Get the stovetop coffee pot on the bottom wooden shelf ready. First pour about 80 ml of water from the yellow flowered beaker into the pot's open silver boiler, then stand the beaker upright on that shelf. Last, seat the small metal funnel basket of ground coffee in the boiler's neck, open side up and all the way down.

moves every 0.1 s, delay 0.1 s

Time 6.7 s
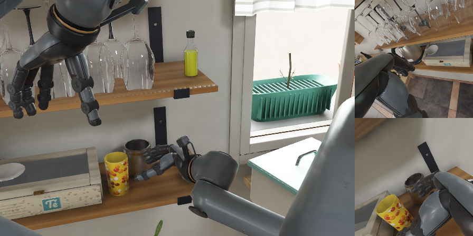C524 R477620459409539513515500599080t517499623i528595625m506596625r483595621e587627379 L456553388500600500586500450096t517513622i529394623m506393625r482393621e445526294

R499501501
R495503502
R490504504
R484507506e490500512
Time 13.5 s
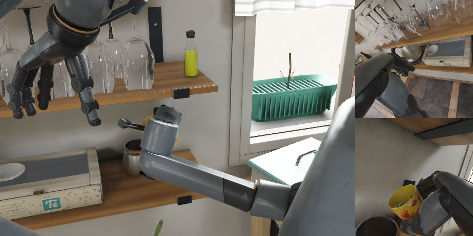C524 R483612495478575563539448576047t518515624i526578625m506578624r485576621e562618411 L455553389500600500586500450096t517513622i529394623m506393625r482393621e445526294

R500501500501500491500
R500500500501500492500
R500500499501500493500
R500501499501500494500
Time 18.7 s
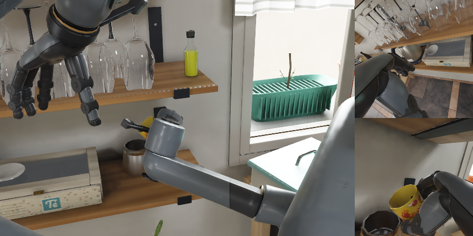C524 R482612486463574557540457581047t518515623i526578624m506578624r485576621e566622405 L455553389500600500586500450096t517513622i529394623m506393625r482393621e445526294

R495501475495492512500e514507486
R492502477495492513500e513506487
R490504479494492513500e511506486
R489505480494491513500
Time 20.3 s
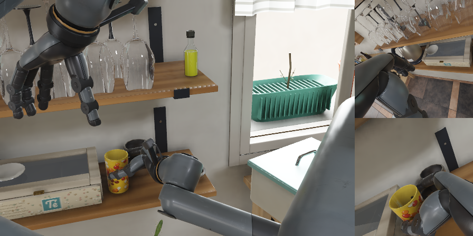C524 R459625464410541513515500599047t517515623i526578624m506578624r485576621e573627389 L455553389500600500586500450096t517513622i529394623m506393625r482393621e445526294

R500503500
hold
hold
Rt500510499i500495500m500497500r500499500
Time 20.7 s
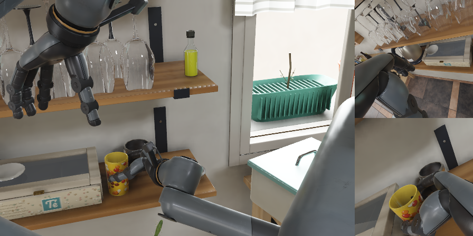C524 R459626464410540514515500599047t517515623i526578624m506578624r485576621e573628389 L455553389500600500586500450096t517513622i529394623m506393625r482393621e445526294

Rt499500500i500499500m500499500r500499500
Rt500499500i500501500m500501500r500501500
Rt500499500i500502500m500502500r500502500
Rt500499500i500502500m500503500r500503500
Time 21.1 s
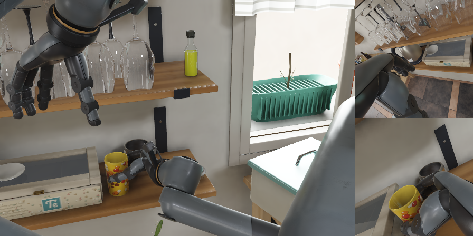C524 R459626464410541514515500599051t517512623i527579625m506580625r485577621e573628389 L455553388500600500586500450096t517513622i529394623m506393625r482393621e445526294

Rt500498500i500503500m500503500r500503500
Rt500492500i501508500m500508500r499511500
Rt500490500i501510500m500509500r499512500
Rt500493500
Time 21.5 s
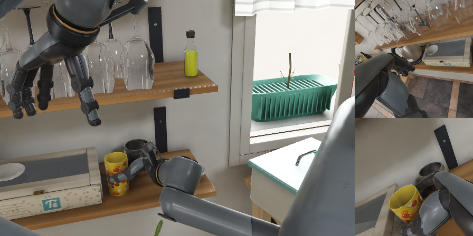C524 R459626464410541514515500599065t517506623i527587625m506588625r484587622e573628389 L456553388500600500586500450096t517513622i529394623m506393625r482393621e445526294

hold
hold
Rm500501500
R503500499t500498500i500502500m500502500r500502500
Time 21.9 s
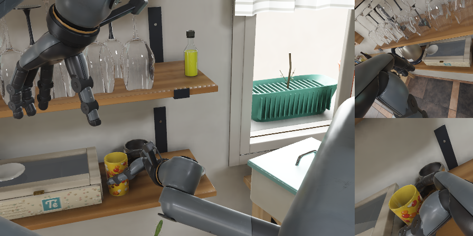C524 R459626464410541514515500599072t517502623i528590625m506591625r484591621e573628389 L455553389500600500586500450096t517513622i529394623m506393625r482393621e445526294

R508499499m500502500
R514497498t500496500i500504500m500505500r500505500
R521496498t500496500i500504500
R526494497t500496500i500504500m500504500r500504500e526498498
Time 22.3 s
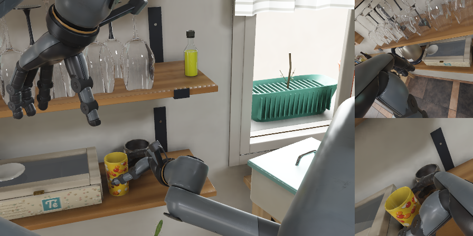C524 R465625463410541514515500599080t516498623i528594625m506595625r483595621e578627387 L455553389500600500586500450096t517513622i529394623m506393625r482393621e445526294

R529492496t500496500i500504500m500504500r500504500e529496498
R527491496t501496500i500504500m500504500r500504500
R522492497
R514495498
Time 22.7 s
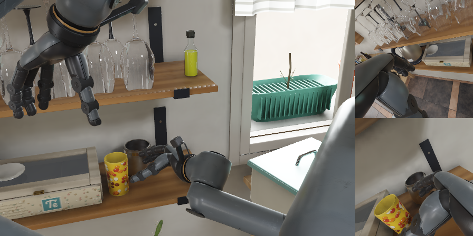C524 R476621461410541513515500599090t517493623i528600625m506600625r483599622e589626386 L456553389500600500586500450096t517513622i529394623m506393625r482393621e445526294

R506498500
hold
hold
hold
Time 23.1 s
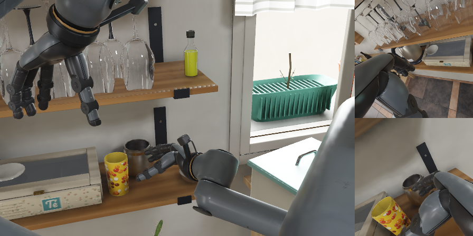C524 R478621461410541513515500599090t517493623i528600625m506600625r483600622e591625385 L455553389500600500586500450096t517513622i529394623m506393625r482393621e445526294

R503499500504498497500
R507499501508496493500
R510498503512494489500e520489517
R512498503516492486500t500501500e524485522
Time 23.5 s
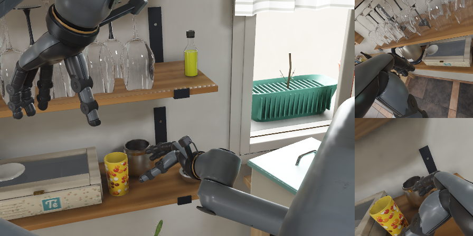C524 R480621462413548513509488599090t517493623i528600625m506600625r483600622e596623389 L455553388500600500586500450096t517513622i529394623m506393625r482393621e445526294

R511497503519491484500e524482524
R510496503519490483500
R508495503519490483500
R508496502519491483500
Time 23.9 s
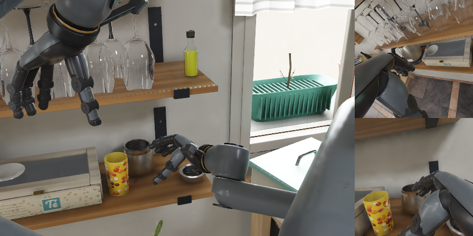C524 R485620463425564518488461591089t517494623i528600625m506600625r483600622e605614400 L456553389500600500586500450096t517513622i529394623m506393625r482393621e445526294

R507495502520491483500
R506495502520490483500i500499500e515473524
R506496502519490483500e514470525
R506496502519490483500e512471523
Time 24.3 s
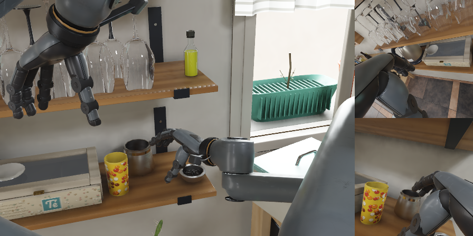C524 R488618464441575529463443573089t517494623i528599625m506600625r483600622e612603410 L456553389500600500586500450096t517513622i529394623m506393625r482393621e445526294

R506496502520490482500e510470521
R507497502521490482500e509468520
R507498502520490482500e508468518
R508499503520490482500m500499500r500499499e506467517
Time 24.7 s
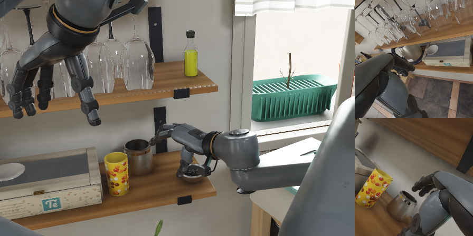C524 R492617465456578545437438547089t517494623i528599625m506600625r483600622e616590418 L455553388500600500586500450096t517513622i529394623m506393625r482393621e445526294

R509499504520490482500e505467515
R510500504520490482500
R510501504520489482500
R512502504520490482500
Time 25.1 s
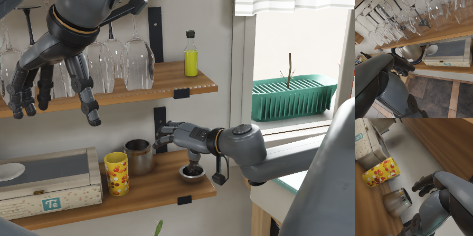C524 R496617468469572562416449517088t517494623i528599625m506599625r483599621e618576423 L455553389500600500586500450096t517513622i529394623m506393625r482393621e445526294

R514504505519490482500e503470506
R515505506519490483500e503472504
R517506507518490484500
R518507508517491484500
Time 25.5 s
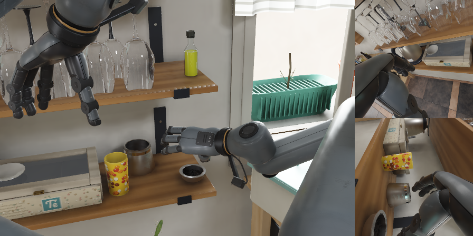C524 R503619470475559577405471491088t517494623i528599625m506599625r483599621e620565425 L455553389500600500586500450096t517513622i529394623m506393625r482393621e445526294

R515506507514493487500
R511505505510495491500
R506503503505497495500
hold
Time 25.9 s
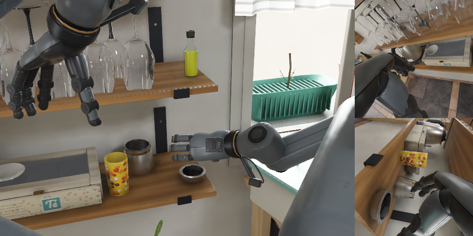C524 R508621473476550583403488479088t517494623i528599625m506599625r483599621e622562424 L456553389500600500586500450096t517513622i529394623m506393625r482393621e445526294

R501500500
hold
R500500500
R498504500
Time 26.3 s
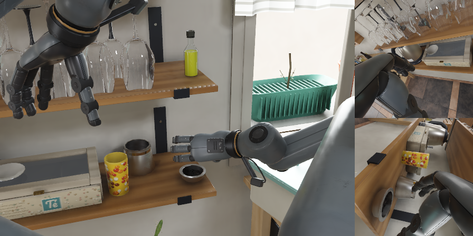C524 R508621473476550583403488479088t517494623i528599625m506599625r483599621e622562424 L456553388500600500586500450096t517513622i529394623m506393625r482393621e445526294

R497508500
R496513501e495510503
R496517502t500501500i500499500r500499500e495512503
R496519502t500502500m500499500e495515502
